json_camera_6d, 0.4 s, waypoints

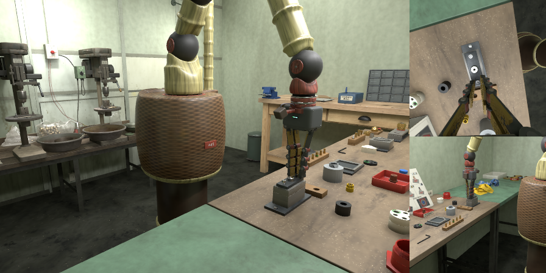R 260 93 755, 1 97 23, -53 -19 83, 14. Base. Camera 1174, -1 -97 -23
{"arm": {"position": [0.260, 0.093, 0.755], "rotation": [-0.847, 0.131, -0.516, -0.532, -0.185, 0.826], "gripper": 0.014}, "base": [0.000, 0.000, 0.000]}

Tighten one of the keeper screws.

{"arm": {"position": [0.256, 0.093, 0.758], "rotation": [-0.243, 0.224, -0.944, -0.970, -0.045, 0.239], "gripper": 0.007}, "base": [0.001, 0.000, 0.000]}
